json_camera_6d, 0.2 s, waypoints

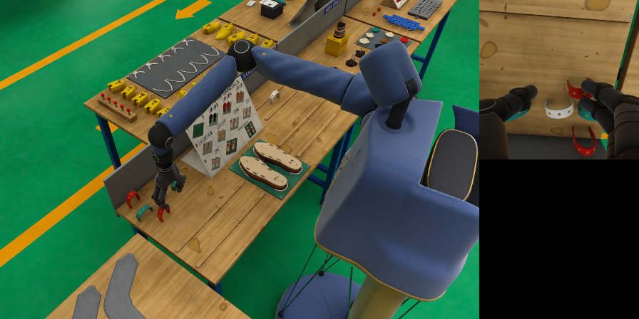R -281 151 1712, 0 66 75, -60 60 -53, 69, tips 0 -46 176, 15 45 178, -15 45 178. Base. Camera 1484, 0 -67 -74
{"arm": {"position": [-0.281, 0.151, 1.712], "rotation": [0.800, 0.447, -0.400, -0.600, 0.599, -0.531], "gripper": 0.069, "thumb": [0.000, -0.046, 0.176], "index": [0.015, 0.045, 0.178], "middle": [-0.015, 0.045, 0.178]}, "base": [0.000, 0.000, 0.000]}

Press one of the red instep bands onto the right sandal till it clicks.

{"arm": {"position": [-0.315, 0.167, 1.700], "rotation": [0.800, 0.453, -0.394, -0.600, 0.595, -0.534], "gripper": 0.069, "thumb": [0.000, -0.046, 0.176], "index": [0.015, 0.044, 0.178], "middle": [-0.015, 0.046, 0.178]}, "base": [0.000, 0.000, 0.000]}
